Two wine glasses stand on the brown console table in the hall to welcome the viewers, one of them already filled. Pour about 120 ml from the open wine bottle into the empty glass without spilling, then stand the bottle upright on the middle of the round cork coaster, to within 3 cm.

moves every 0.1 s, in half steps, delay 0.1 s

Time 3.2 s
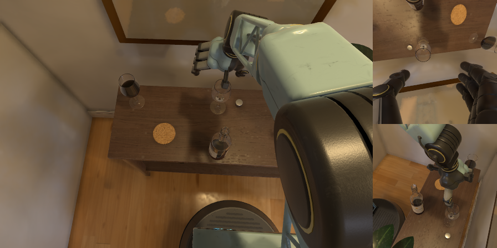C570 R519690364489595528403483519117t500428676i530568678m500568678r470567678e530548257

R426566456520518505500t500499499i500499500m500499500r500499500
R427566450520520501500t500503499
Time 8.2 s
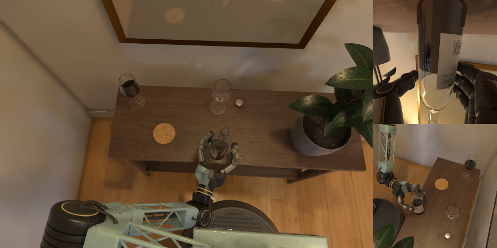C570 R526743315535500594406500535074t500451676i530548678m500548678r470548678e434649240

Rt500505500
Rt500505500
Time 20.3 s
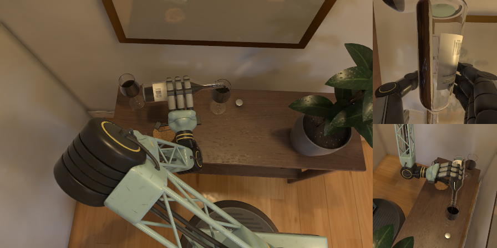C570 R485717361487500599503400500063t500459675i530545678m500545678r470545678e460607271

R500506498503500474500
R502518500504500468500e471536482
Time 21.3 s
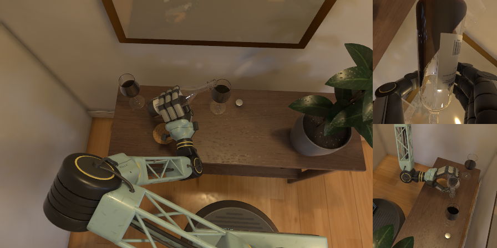C570 R484729356485500599446416491063t500459675i530545678m500545678r470545678e446627260

R482490471504500470500
R480488471504500470500
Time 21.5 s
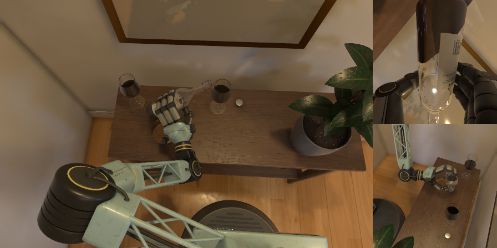C570 R482729353484500599436424490063t500459675i530545678m500545678r470545678e444628256

R478486469504498468500
R478486471504498468500e483502439
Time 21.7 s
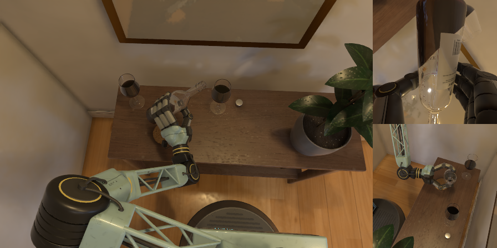C570 R479727350483501599427433488063t500459675i530545678m500545678r470545678e441628250

R478488471504498470500e483502439
R478490471504498470500e487500445
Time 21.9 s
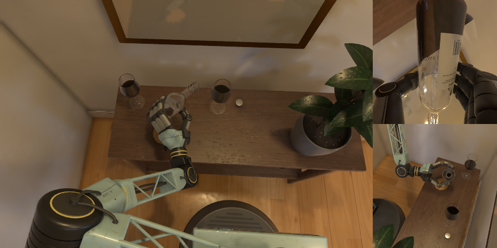C570 R477726347482501598419443486063t500459675i530545678m500545678r470545678e439628243

R480492471504500468500e489498447
R481496473504500468500
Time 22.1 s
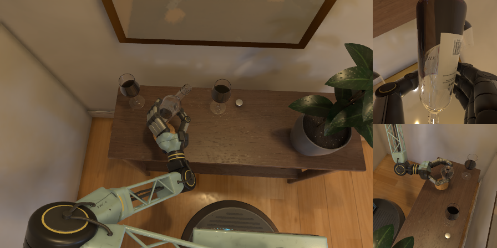C570 R475726344482501598413454484063t500459675i530545678m500545678r470545678e437628237

R483502475504500468500
R485512477504500468500
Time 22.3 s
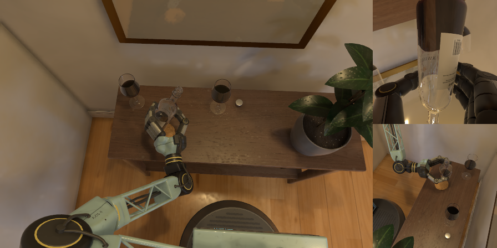C570 R472726341482502598408465483063t500459675i530545678m500545678r470545678e436628231

R485518477504500468500
R485528479504498470500
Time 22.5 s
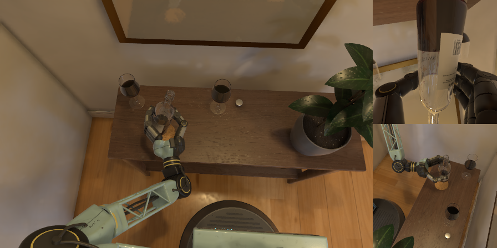C570 R471728339482502598404478483063t500459675i530545678m500545678r470545678e435630226

R489536485503500474500
R493542488503500480500
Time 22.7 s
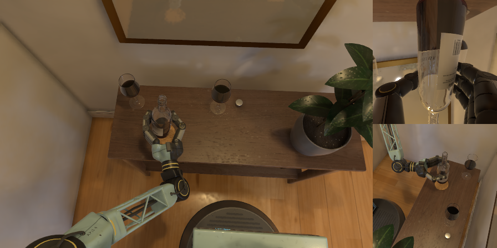C570 R469731337481503598402490482063t500460675i530545678m500545678r470545678e433634222

R498540492501500486500
R500532496500500492500
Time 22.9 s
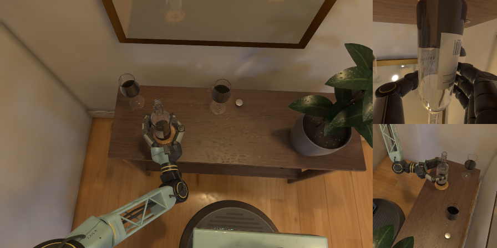C570 R469736336482503598402497482063t500460675i530545678m500545678r470545678e432639220

R500518498500500496500
R500508498
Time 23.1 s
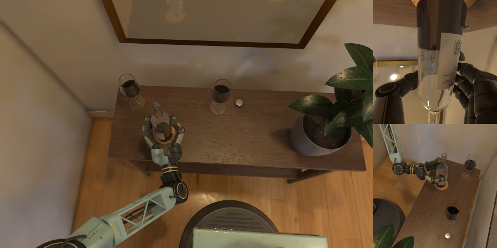C570 R468740336482503598402499482063t500460675i530545678m500545678r470545678e431643220

hold
hold
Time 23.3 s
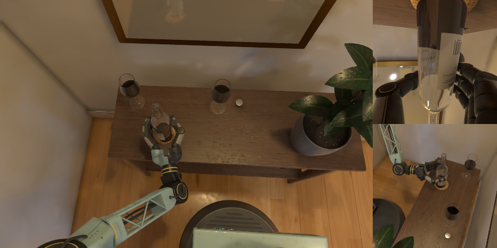C570 R468740335482503598402500482063t500460675i530545678m500545678r470545678e431645219

R502496500
hold
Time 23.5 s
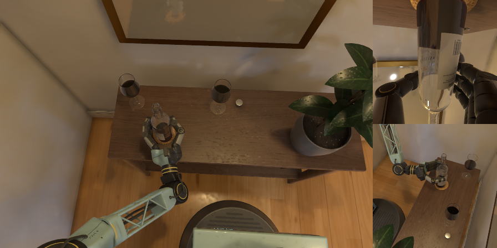C570 R468740335482503598402500482063t500460675i530545678m500545678r470545678e431645219

hold
R502496500
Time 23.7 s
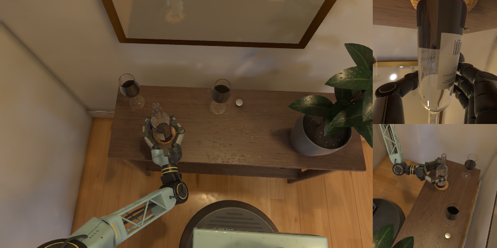C570 R468740335482503598402500482063t500460675i530545678m500545678r470545678e431645220

hold
hold
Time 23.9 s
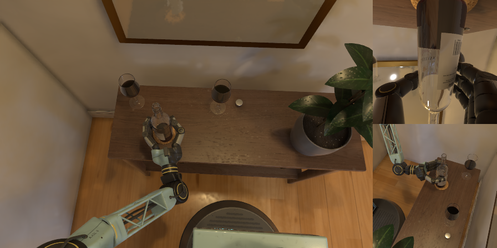C570 R469740336482503598402500482063t500460675i530545678m500545678r470545678e431645220

hold
hold
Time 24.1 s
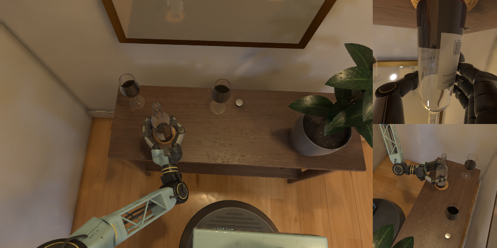C570 R469740336482503598402500482063t500460675i530545678m500545678r470545678e431645220

hold
hold
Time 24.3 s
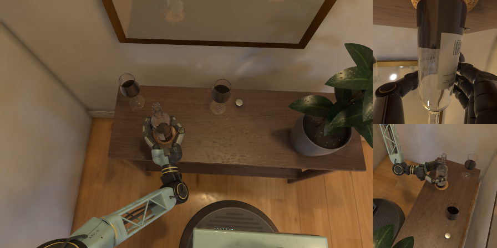C570 R469740336482503598402500482063t500460675i530545678m500545678r470545678e431645220

hold
hold
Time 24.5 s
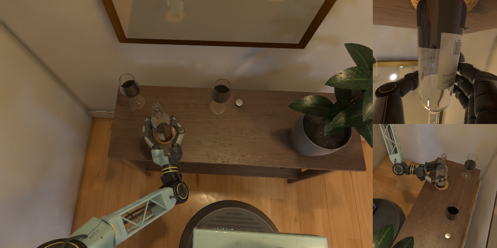C570 R469740336482503598402500482063t500460675i530545678m500545678r470545678e431645220

hold
hold
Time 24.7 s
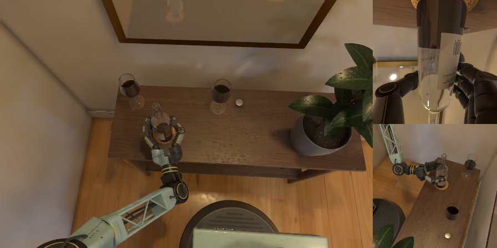C570 R469740336482503598402500482063t500460675i530545678m500545678r470545678e431645220

hold
hold
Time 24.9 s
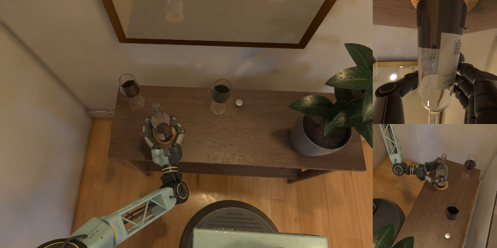C570 R469740336482503598402500482063t500460675i530545678m500545678r470545678e431645220

hold
hold
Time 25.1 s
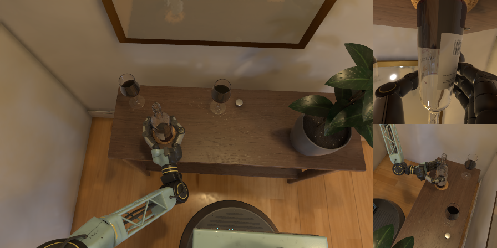C570 R469740336482503598402500482063t500460675i530545678m500545678r470545678e431645220

hold
hold
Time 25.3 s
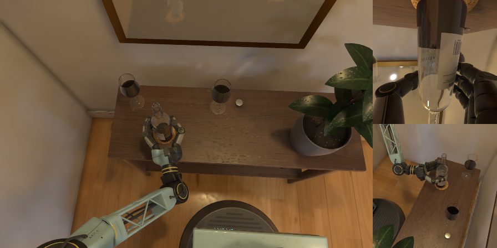C570 R469740336482503598402500482063t500460675i530545678m500545678r470545678e431645220

hold
hold
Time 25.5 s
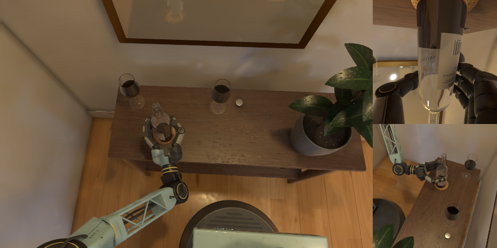C570 R469740336482503598402500482063t500460675i530545678m500545678r470545678e431645220

hold
hold
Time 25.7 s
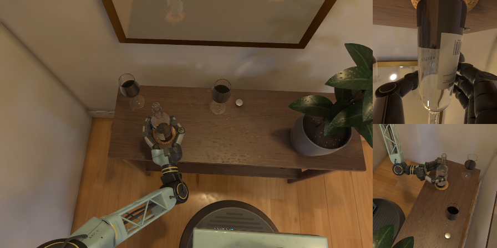C570 R469740336482503598402500482063t500460675i530545678m500545678r470545678e431645220

R502500500
R500502500
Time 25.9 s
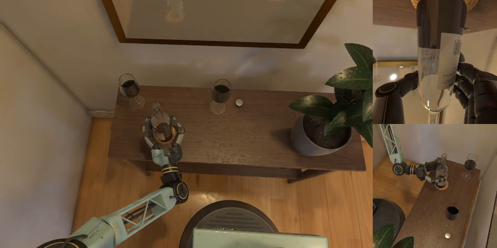C570 R469740336482503598402500482063t500460675i530545678m500545678r470545678e431645220

R500502500
R500502500
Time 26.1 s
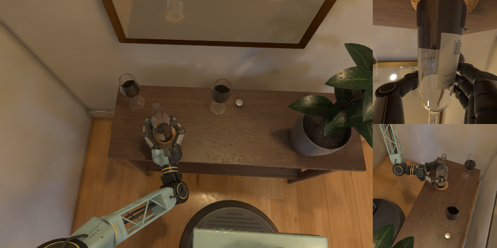C570 R468741336482503598402500482063t500460675i530545678m500545678r470545678e431645220

R502504500
R502504500
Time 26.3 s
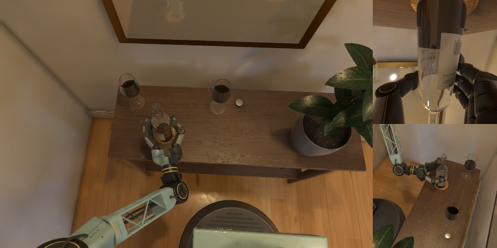C570 R469741336482503598402500482063t500460675i530545678m500545678r470545678e431646220

R500496500
R500496500
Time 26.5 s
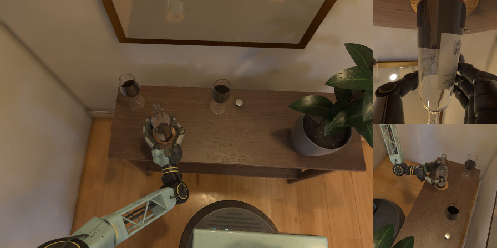C570 R469742336482503598402499482063t500460675i530545678m500545678r470545678e431646220

hold
hold
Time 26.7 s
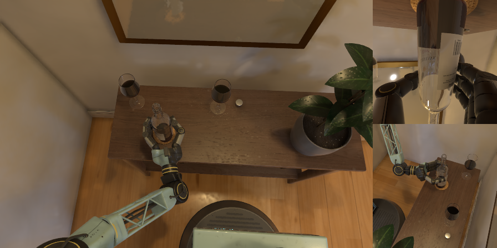C570 R469741336482503598402500482063t500460675i530545678m500545678r470545678e431646220

hold
hold
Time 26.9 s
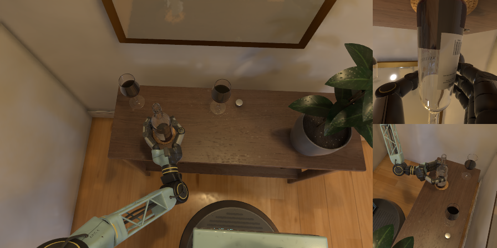C570 R469741336482503598402500482063t500460675i530545678m500545678r470545678e431646220

hold
hold
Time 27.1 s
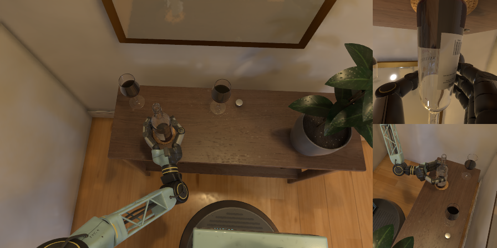C570 R469741336482503598402500482063t500460675i530545678m500545678r470545678e431646220

hold
hold
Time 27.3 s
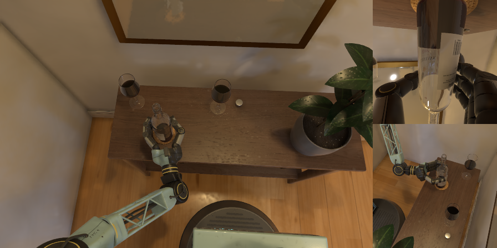C570 R469741336482503598402500482063t500460675i530545678m500545678r470545678e431646220

R502500500500500498500t500515497i500492499m500492499r500492499
Rt500501500i500499500m500499500r500499500
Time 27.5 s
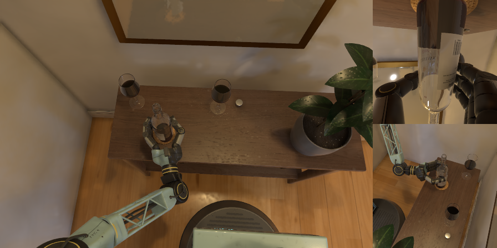C570 R469741336482503598402500482063t500460675i530545678m500545678r470545678e431646220

Rt500499500i500501500m500501500r500501500
Rt500499500
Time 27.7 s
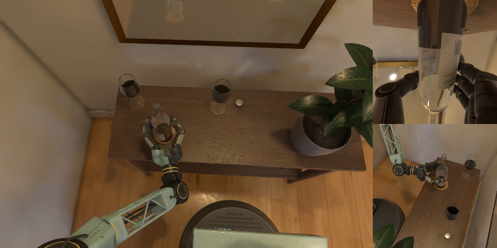C570 R469741336482503598402500482065t500459675i530547678m500547678r470547678e431646220

R500500500r500501500
R500500498t500499500i500501500m500501500
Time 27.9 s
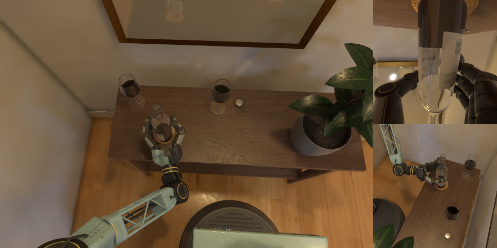C570 R469741336482503598402500482066t500458675i530548678m500547678r470547678e431646220

R503498490t500494500i500505500m500505500r500505500
R505498478t500486500i500509500m500510500r500508500
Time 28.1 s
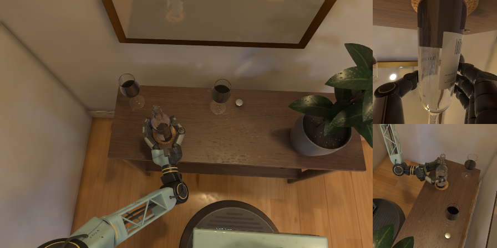C570 R469741335482503598402500482067t500457675i530548678m500548678r470548678e431646220

R510498455t500484500i500511500m500511500r500510500
R513496435t500485500i500511500m500511500r500511500
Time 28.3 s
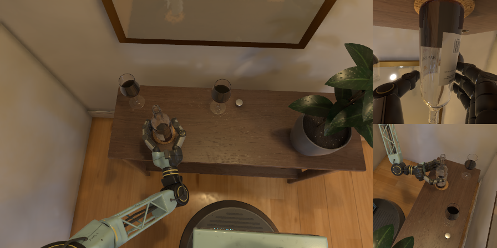C570 R469741332482504598402500482080t500450676i530553678m500554678r470553678e431645218

R516494419t500490500
R517492413i500503500m500503500
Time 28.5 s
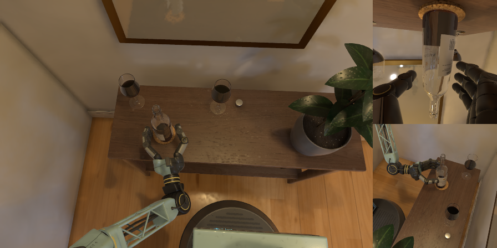C570 R471741324482504598402500481095t500442676i530560678m500560678r470559678e431645214

R518492417r500501500e505480478
R514492429i500498500m500498500r500499500e504472496
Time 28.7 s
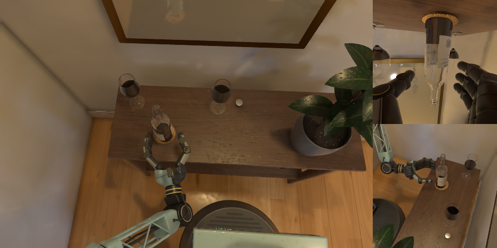C570 R473740314481504598402500481100t500439676i530562678m500562678r470561678e431643208

R510494453e504484494
R506496470e501496488
